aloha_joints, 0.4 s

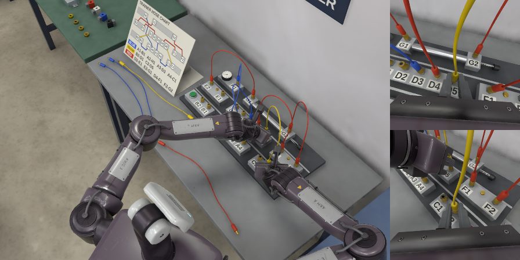R joints 109 49 -121 114 -34 -25 125, 594 -128 82, 68 26 -69, 35 -94 0, 12. L joints 98 4 -110 62 -42 -14 131, 728 -65 83, 67 -23 -71, -32 -95 1, 12. Torso joints 641. Base. Camera -191 -251 1333, 52 28 -80, 42 -90 -4
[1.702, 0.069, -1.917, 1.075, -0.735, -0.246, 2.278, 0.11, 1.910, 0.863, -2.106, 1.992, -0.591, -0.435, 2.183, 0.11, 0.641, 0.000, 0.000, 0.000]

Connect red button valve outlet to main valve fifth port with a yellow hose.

[1.703, 0.067, -1.916, 1.071, -0.736, -0.244, 2.276, 0.24, 1.910, 0.866, -2.105, 1.992, -0.587, -0.435, 2.181, 0.24, 0.641, 0.000, 0.000, 0.000]
